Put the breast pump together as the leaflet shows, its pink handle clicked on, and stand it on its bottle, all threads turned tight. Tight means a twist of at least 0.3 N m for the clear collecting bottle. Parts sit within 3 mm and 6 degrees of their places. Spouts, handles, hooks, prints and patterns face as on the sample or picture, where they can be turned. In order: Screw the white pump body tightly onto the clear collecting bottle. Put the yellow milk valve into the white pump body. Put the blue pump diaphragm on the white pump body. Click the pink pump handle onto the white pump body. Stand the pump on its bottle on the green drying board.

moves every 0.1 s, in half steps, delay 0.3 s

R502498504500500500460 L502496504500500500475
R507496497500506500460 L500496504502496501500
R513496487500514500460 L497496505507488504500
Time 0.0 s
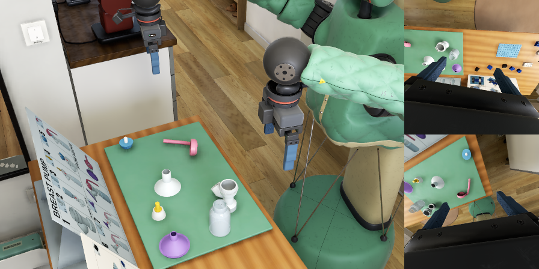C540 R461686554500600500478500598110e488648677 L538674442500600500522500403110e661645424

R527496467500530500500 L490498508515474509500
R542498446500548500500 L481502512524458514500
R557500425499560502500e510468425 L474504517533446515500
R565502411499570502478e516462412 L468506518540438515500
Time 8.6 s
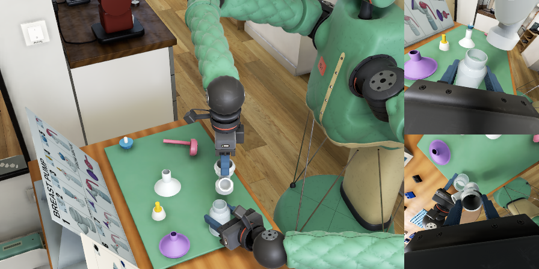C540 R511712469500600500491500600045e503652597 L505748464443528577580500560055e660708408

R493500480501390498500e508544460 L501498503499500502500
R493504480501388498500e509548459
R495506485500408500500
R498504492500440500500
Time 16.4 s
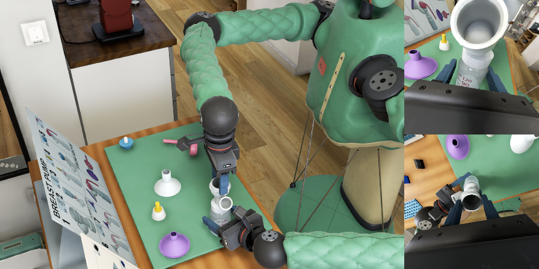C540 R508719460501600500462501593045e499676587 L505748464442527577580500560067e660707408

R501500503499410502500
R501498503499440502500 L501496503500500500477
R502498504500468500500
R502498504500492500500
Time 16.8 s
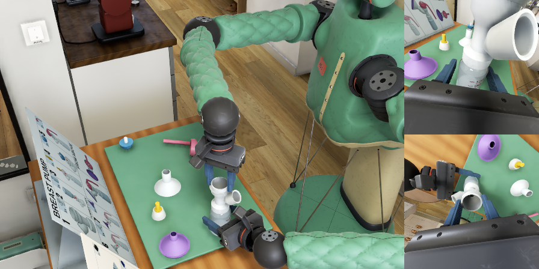C540 R508720460501600501406500535045e499680586 L505748464442527577580500560067e660707408

R501498503500518500500
R501498503500542500500
R501498503500572500500e511494486
R503498502500598500500
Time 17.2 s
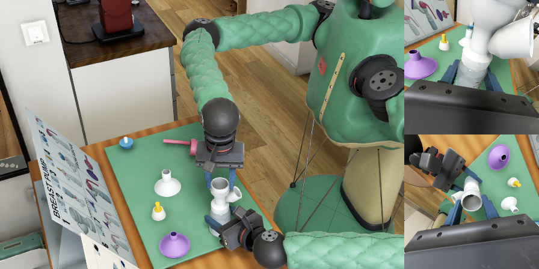C540 R508720460500600500400500508045e499681586 L505748464443527577580500560055e660707408

R503498502500612500500
R502498501500614500500
R501498503500614500500
R501498503500616500500
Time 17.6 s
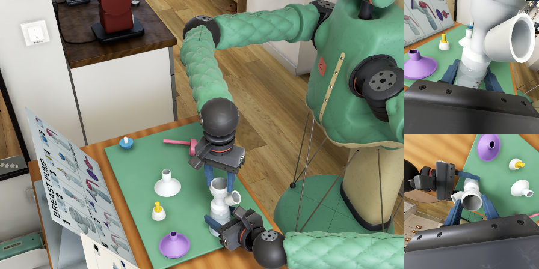C540 R508720460501600500416500554045e499678586 L505748464443527577580500560054e660708408

R501498503500614500500
R502498501500616500500
R502498501500614500500
R503498502500614500500
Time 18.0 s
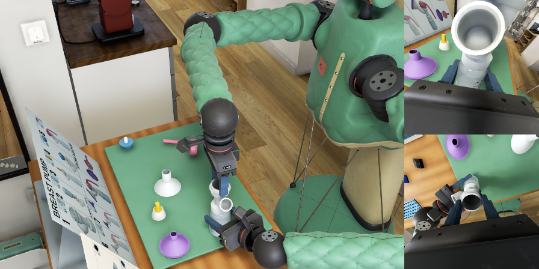C540 R508720460501600500481500598045e499675587 L505748464443527577580500560054e660708408

R501498503500616500500
R501498503500614500500e514484488
R501500503500616500500
R502500501500614500500
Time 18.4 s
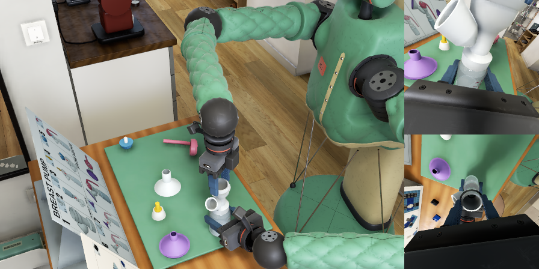C540 R508721460501600500561500579045e500672587 L505748464443527577580500560054e660708408

R501500503500616500500
R501500503500614500500
R501500503500616500500
R501500503500614500500
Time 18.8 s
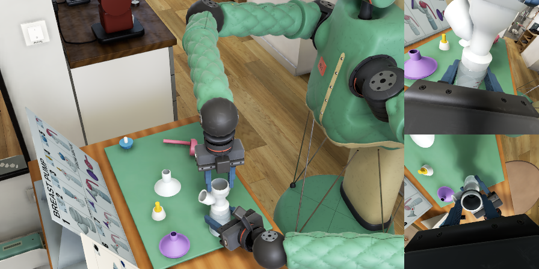C540 R507721460501600499600499509045e502666588 L505748464443527577580500560054e660708408

R501500503500616500500
R501500503500610500500e524476479
R501500503502588501500
R502500501502560501500
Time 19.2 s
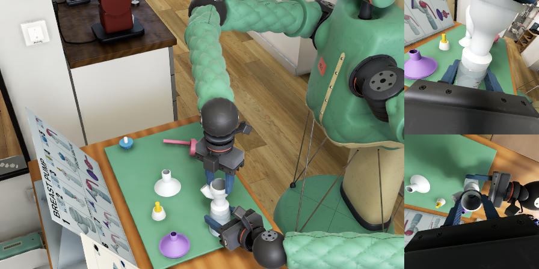C540 R507721460500600499574499433045e504660588 L505748464443528577580499560054e660708408

R501500503500532500500
hold
hold
hold
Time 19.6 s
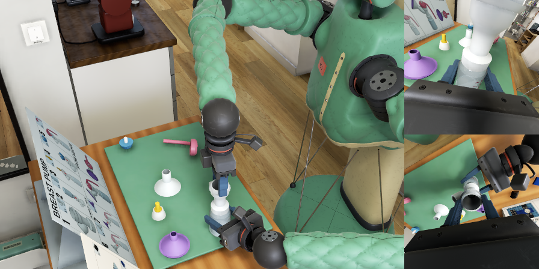C540 R507721460499600500519500402045e508654587 L505748464443527577580500560054e660708408

R501494503 L501496503499500502513
R501492503
R501494503500500500500
R502496504 L502496504499500502490
R502500504 L503496502499500502477
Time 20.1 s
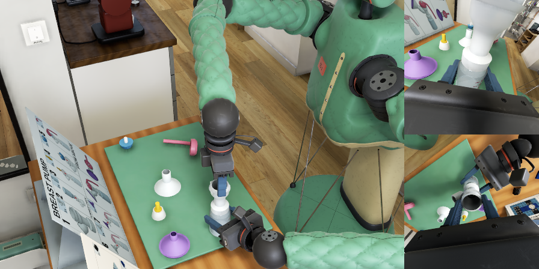C540 R507721460500600500514500401045e508654588 L505748464443527577580500560054e660708408

R502500504499504502500
R501498503499522502500
R501500503500546500500
R501500503500578500500
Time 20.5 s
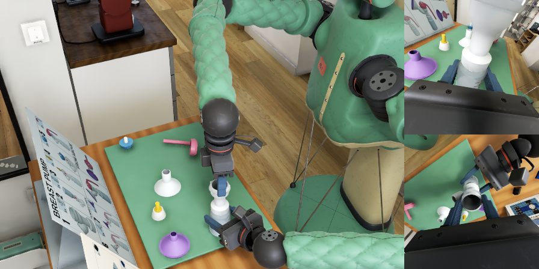C540 R507721460500600500514500401045e508654588 L505748464442527577580500560055e660708408

R501500503500604500500
R501500503500618500500
R501500503500616500500
R501500503502594501500
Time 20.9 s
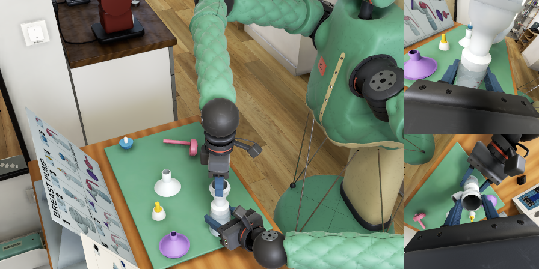C540 R507721460500600500482499402045e509651587 L505748464443528577580500560054e660708408

R502500504502568501500
R503500502499540502500
R501498503499516502500
hold
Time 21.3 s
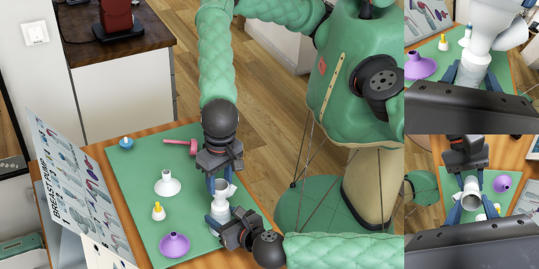C540 R507721460500600500420500441046e514645586 L505748464444527578581501558054e659708408

hold
R501500503499506502515
L499496502
hold
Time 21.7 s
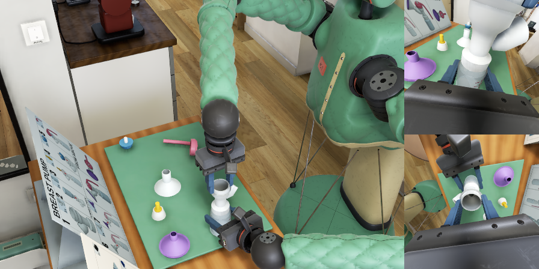C540 R508721460500600501411500453044e516643586 L505748464445527579582501557054e659708408

hold
R501492503
R502480504500500500500
R501468503498496499500
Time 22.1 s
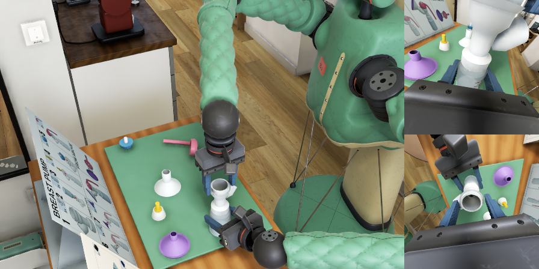C540 R507722460499600501411500455059e516643586 L505748464442527577580501560054e660708408

R491468507
R472476511500498500471
R442488519
R414498527
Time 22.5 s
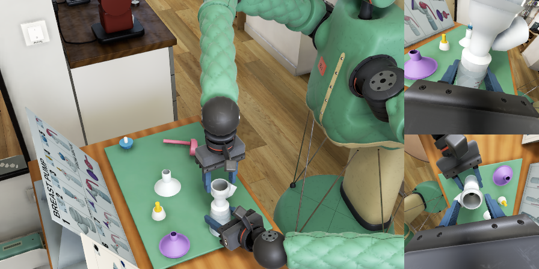C540 R507718460500600500411500455059e516642586 L505748464442527577580501560054e660708408

R394512537
R389524538498500499500
R392540536
R401556534
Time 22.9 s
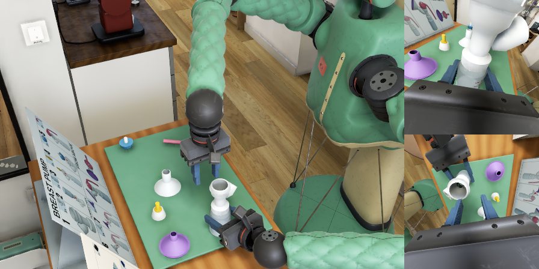C540 R496716463500600501411500454032e513643589 L505748464442527577580501560054e660708408

R422572525
R444580520499502502500
R468566511
R486546508
